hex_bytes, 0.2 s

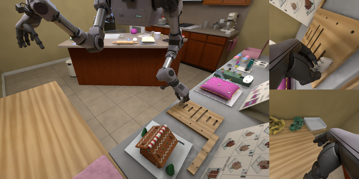R -492 172 620, -2 100 -9, -96 0 26, 96, tips 15 -12 123, 26 105 124, 5 106 125, -16 106 122, -40 102 103. L 328 582 702, 30 92 26, -66 0 75, 17, tips 15 -31 124, 22 -63 125, 5 -63 125, -11 -40 66, -27 -37 59. Base. Camera 630, -1 57 82, 100 1 0

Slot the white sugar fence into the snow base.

8008008008008008000008008008008008008008008008008008008008008008008197FE841800800800CFE800800800800800800800800800800800800800800800800800800
